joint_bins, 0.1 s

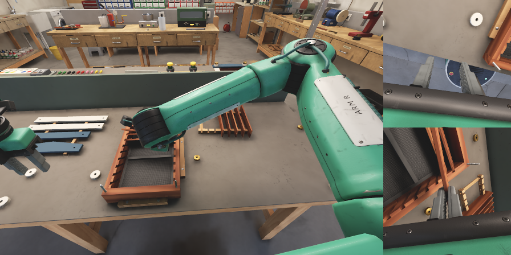R joints 105 14 -104 117 -120 92 -149, 547 1 149, 65 -13 -75, 71 -23 66, 5. L joints 101 74 -89 124 100 -98 50, 447 361 178, 0 -1 -100, 0 -100 1, 45. Torso joints 606. Base. Head -10 42. Camera 137 -12 544, 73 -13 -67, -17 -98 0

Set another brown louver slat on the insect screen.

126 124 125 128 123 127 127 0 128 128 128 128 128 128 128 104 128 128 128 128 128 128
